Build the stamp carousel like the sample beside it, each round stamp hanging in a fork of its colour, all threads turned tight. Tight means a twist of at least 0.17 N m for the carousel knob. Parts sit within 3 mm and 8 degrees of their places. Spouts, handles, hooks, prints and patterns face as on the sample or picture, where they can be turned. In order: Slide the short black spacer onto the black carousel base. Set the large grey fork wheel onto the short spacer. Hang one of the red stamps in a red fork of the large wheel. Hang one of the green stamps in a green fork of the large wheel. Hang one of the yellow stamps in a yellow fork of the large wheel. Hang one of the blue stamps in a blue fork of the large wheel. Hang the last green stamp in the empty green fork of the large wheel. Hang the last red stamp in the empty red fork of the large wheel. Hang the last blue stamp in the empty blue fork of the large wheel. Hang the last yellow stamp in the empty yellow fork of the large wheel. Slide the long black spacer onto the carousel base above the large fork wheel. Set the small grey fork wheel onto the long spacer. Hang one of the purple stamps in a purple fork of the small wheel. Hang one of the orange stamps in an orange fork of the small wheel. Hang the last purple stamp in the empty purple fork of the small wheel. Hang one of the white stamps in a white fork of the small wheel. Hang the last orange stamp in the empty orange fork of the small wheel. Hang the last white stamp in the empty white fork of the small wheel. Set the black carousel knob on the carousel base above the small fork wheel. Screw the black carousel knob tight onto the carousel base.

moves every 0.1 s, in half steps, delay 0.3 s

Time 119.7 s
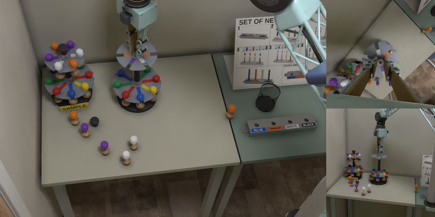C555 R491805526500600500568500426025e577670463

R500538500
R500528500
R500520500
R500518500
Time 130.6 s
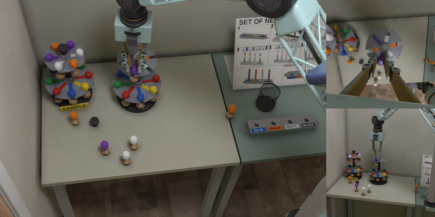C555 R489812513500600500600500499028e575668456

R516500502500484500500
R515500504500484500500
R513500503500482500500
R515500504500482497500
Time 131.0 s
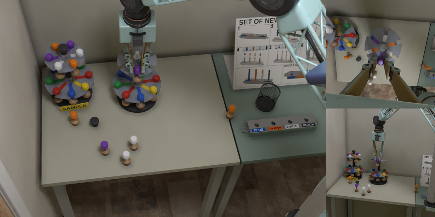C555 R492812513500600500599500510028e577666456

R515502504500484497500
R513502506500484500500
R513502506500484500500
R513500506500484500500
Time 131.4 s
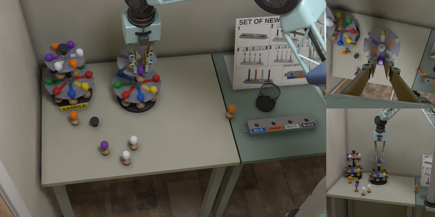C555 R495812513500600500598500521028e578665457

R512500507500482500500
R514500508500482500500
R513502510501484498500
R511502509501484498500
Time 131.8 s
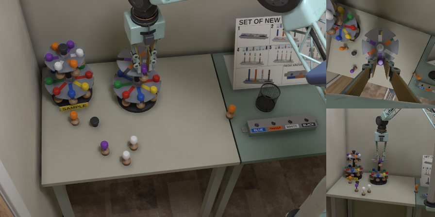C555 R498813514500600500595500533028e579664457

R509500507500486500500
R503502505500490500500
R499504502500496500513
R497504498500498500500
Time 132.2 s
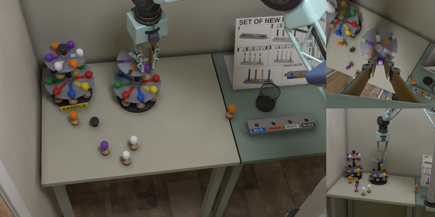C555 R500813516500600500590500544028e580664458

hold
hold
hold
hold
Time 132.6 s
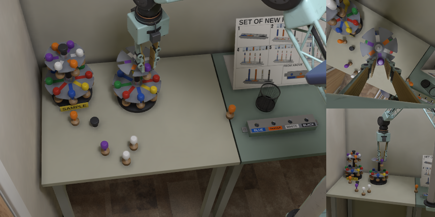C555 R500814517500600500587500549040e581664459

R500484500
R498470499
R491466495500502500500
R478478493500506500500
R453494486500510500500
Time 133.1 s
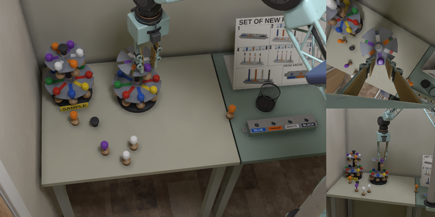C555 R500812517500600500587500549041e582663458

R432504477500514500500
R411514468498516499500
R402522463500516500500
R396526464502516501500
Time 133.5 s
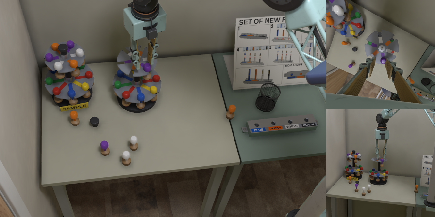C555 R496808515499600500589500545041e580664457

R397528462502516501500
R396530464500516503500
R399534463500516503500
R400538465499516504500
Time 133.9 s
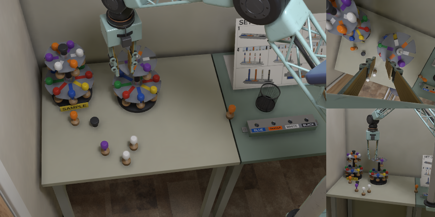C555 R477811508501600500594499534041e567674454

R400544465501516506500
R404552467501516506500
R409560466500518503500
R420574472500520503500
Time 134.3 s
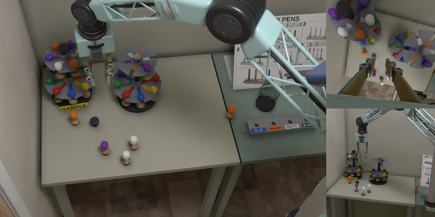C555 R453819500502600500598498522041e549693451

R432586477501518506500
R451588484501516506500
R471586492501514506500
R487570497501512506500
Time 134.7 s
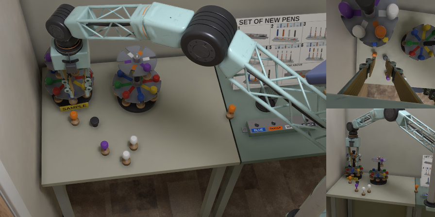C555 R435832493502600500600498508041e536713449

R497546500
R500520500500504503500
hold
R500500500
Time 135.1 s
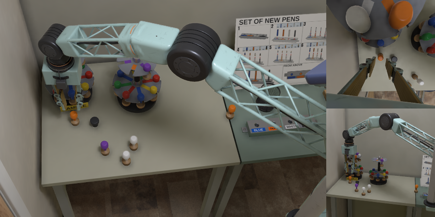C555 R430847491501600500600499499041e532722449

hold
R499502502
R499512502
R500524503
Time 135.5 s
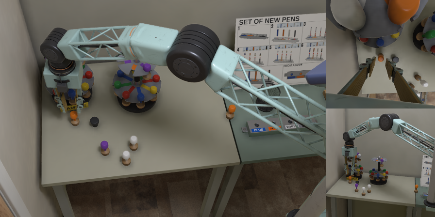C555 R430849491500600500600500498041e532722450

R500536503
R502540501
R500536500
R500526500
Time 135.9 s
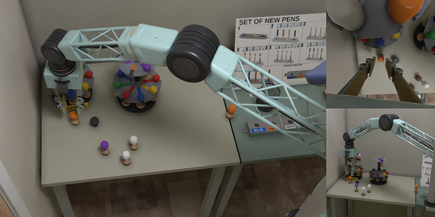C555 R430852491500600500600500498041e531724450

R500512500
hold
hold
R500498500500500500485
